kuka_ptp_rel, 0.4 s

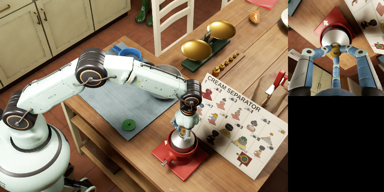R joints 51 43 67 5 66 21, 391 -483 210, 0 0 -100, 27 -96 0, 25, tips 0 -22 146, 17 10 146, -17 11 146. Torso joints 302. Base. Camera -224 -810 1303, 46 41 -78, 66 -75 0

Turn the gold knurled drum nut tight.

PTP_REL {A1 -0.15, A2 0.06, A3 -0.12, A4 -0.31, A5 0.12, A6 19.80}
GRIP(10.7)
SET_index({index_x 0.9, index_y -0.6, index_z -0.1})
SET_middle({middle_x -1.5, middle_y -0.3, middle_z 0.1})
